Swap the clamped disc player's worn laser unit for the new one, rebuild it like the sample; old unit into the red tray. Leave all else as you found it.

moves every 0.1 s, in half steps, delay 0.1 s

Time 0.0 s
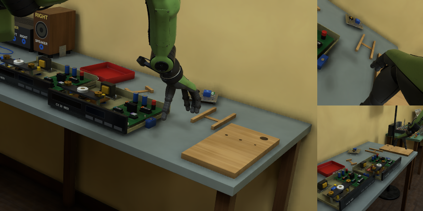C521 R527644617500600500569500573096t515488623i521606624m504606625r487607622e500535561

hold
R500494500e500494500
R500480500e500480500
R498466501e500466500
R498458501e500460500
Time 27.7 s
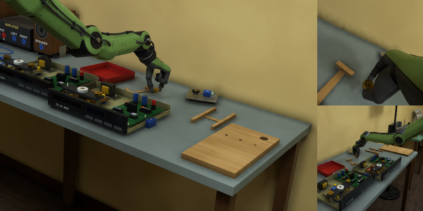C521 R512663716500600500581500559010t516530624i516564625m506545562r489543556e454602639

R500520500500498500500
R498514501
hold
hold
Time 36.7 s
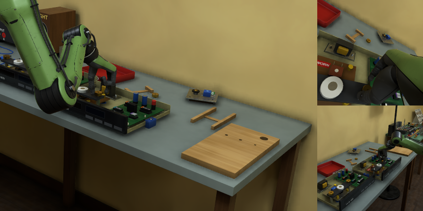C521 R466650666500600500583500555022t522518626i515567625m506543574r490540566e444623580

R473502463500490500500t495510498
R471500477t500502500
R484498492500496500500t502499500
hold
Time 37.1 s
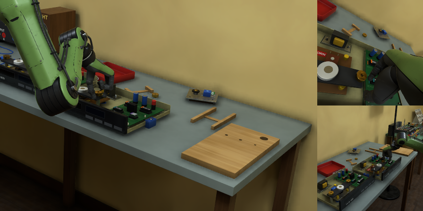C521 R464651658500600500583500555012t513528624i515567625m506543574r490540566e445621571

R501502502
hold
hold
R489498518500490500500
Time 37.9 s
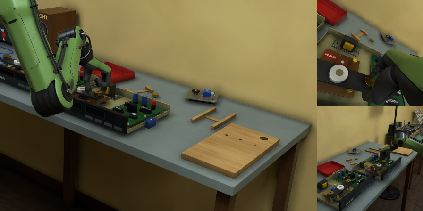C521 R460650664500600500576500565017t515527624i514574626m506543574r490540566e440624577

R529498533500508500500
R541500505500518500500i500499500
R533500474500522500500i500501500
R531500458500526500500
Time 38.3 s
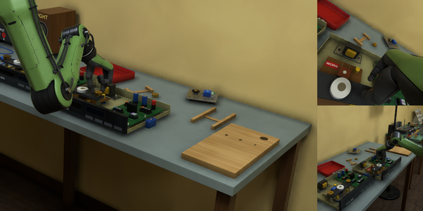C521 R463650670500600500578500563014t517526624i515566625m506543574r490540566e441625583

R530500456500524500500t492503500
R504502458499508498500t490509499
R472502466500490500500t494509499
R462500495500480500500t499502500
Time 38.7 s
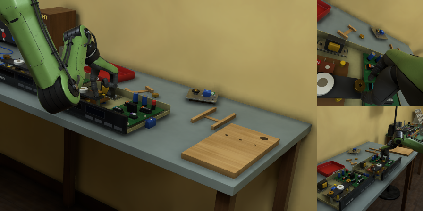C521 R466650660500600500585500553014t514526624i515567625m506543574r490540566e445621573

R466498528500476500500t502499500
R468500541500476500500
R469502542500478500500i501493499
R495500541500492500500i502490499
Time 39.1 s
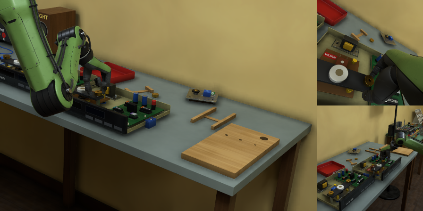C521 R460650664500600500576500565018t514527624i514575626m506543574r490540566e441624576

R528498534500508500500
R538500504500518500500i500499500
R534500472500522500500i499501500
R531500458500526500500
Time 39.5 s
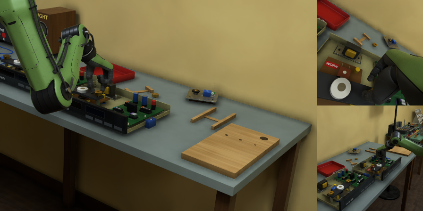C521 R464650669500600500579500561015t520525625i516566625m506543574r490540566e442624582

R530502456500524500500t492503499
R504502458499508498500t490509499
R471502467500490500500t495509498
R460500497500480500500t500502500
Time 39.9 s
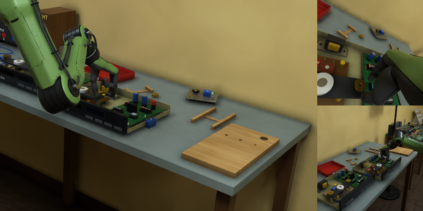C521 R467650661500600500586500552015t514525624i515567625m506543574r490540566e446621576

R466498528500476500500
R468498541500476500500
R469500542500478500500t501499500
R497502540500492500500i502490499
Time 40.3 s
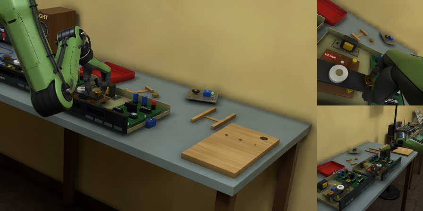C521 R459650665500600500575500566016t514527624i514573626m506543574r490540566e439625578

R529500533500508500500i501495499
R538500504500518500500i500499500
R533500474500522500500i500501500
R532500459500526500500
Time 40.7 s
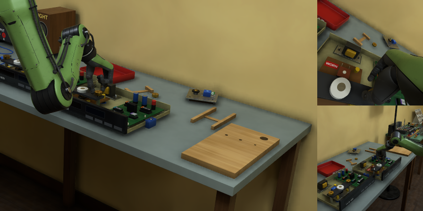C521 R463650670500600500578500563014t517525624i515566625m506543574r490540566e441625583

R530500456499524498500
R504502458499508498500t491510499
R471502467500490500500t495510499
R460500497500480500500t499502500
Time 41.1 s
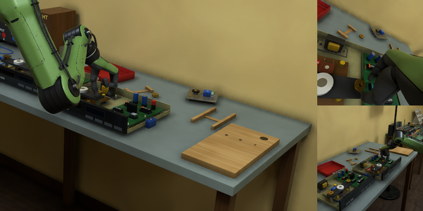C521 R466650660500600500585500553014t514526624i516567625m506543574r490540566e445621573

R466498528500476500500t502499500
R468500541500476500500
R469500542500478500500
R497500540500492500500i501490499
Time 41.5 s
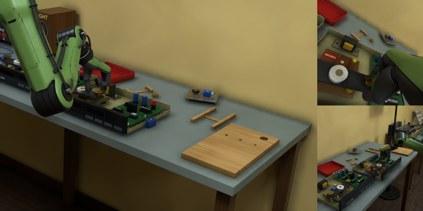C521 R460650665500600500575500566016t515527624i515573626m506543574r490540566e439625578

R529498533500508500500i500496499
R538500504500518500500i500499500
R533502474500522500500i500501500
R531500458500526500500
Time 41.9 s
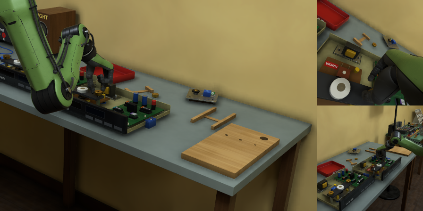C521 R464650669500600500579500561015t520525625i515566625m506543574r490540566e442624582

R530500456500524500500t492503499
R504504458499508498500t490509499
R472502466500490500500t494509498
R460498497500480500500t500502500
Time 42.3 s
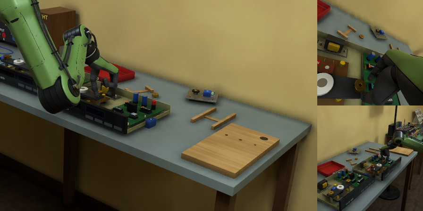C521 R467650661500600500586500551015t514525624i515567625m506543574r490540566e446621576

R466498528500476500500
R468500541500476500500
R469502542500478500500t501499500
R496502538498492501500i501491499
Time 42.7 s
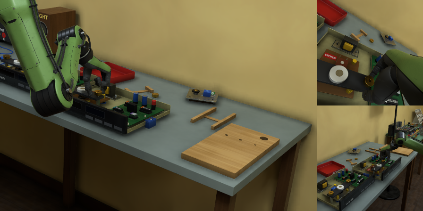C521 R459650665500600500575500566016t514527624i515572626m506543574r490540566e439626578

R529498533500508500500i500496500
R540500503500518500500i500499500
R532500472500522500500i500501500
R521500450500520500500
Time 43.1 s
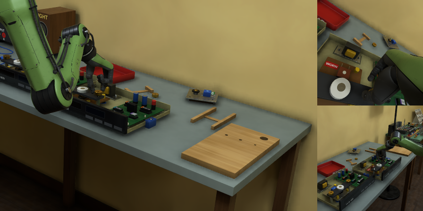C521 R463650669500600500578500563014t516525624i515566625m506543574r490540566e441625583

R512500449502516499500
R497502482500500500500t497506499
R481502519500486500500t500502500
R482500523500486500500
